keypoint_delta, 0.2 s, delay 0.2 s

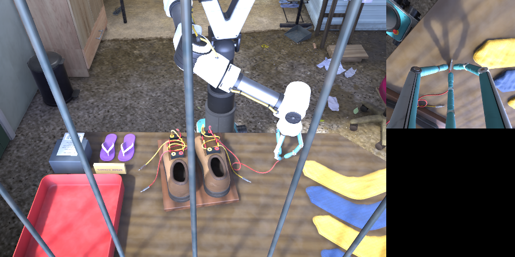R 316 1005 819, 0 100 0, 30 0 -95, 17, tips 0 -15 200, 13 7 200, -13 8 199. Base. Camera 1835, -1 72 69, 100 2 0

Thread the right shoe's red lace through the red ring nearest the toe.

R500503499493500503503500497t500500500i500500500m500500500 B500500500
